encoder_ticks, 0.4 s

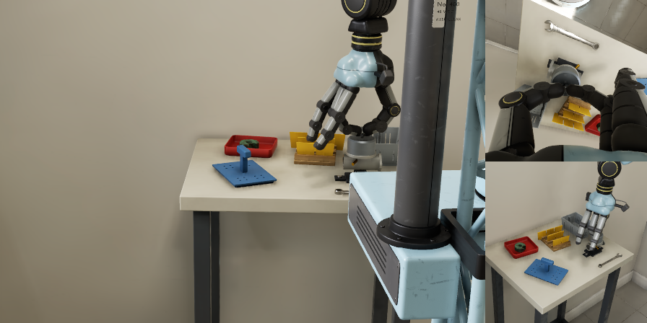R joints 20 32 38 115 -29 42 -64, 630 109 961, 1 0 -100, -19 98 0, 3, tips 0 -15 158, 30 102 174, 0 11 160, -30 95 176. Torso joints 504. Camera -935 483 1426, 95 -8 -31, -8 -100 1
2276,2407,2486,3362,1716,2529,1316,3,0,-15,158,30,102,174,0,11,160,-30,95,176,504

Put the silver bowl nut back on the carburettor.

2174,2377,2353,3358,1826,2504,1756,0,0,-12,156,30,107,170,0,5,157,-30,95,176,504
